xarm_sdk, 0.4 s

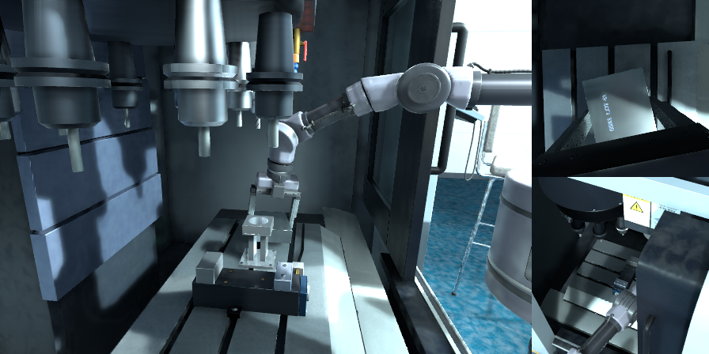R 359 -609 55, -1 -21 -98, -84 53 -11, 104. Camera 885 50 408, -59 -77 -25, -79 61 1
arm.set_servo_cartesian([358.6, -608.7, 55.2, -173.7, -10.5, -123.3])
arm.set_gripper_position(805)

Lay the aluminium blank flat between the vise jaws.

arm.set_servo_cartesian([348.4, -601.2, 145.2, -164.2, -17.8, -126.1])
arm.set_gripper_position(680)
